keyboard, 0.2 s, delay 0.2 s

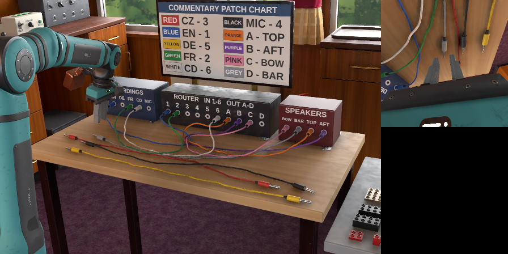R -336 565 1573, -20 97 11, -49 0 -87, 24. Camera 648, -2 36 93, 100 5 0

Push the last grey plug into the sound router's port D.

> a1 f24 s1 e7 x3
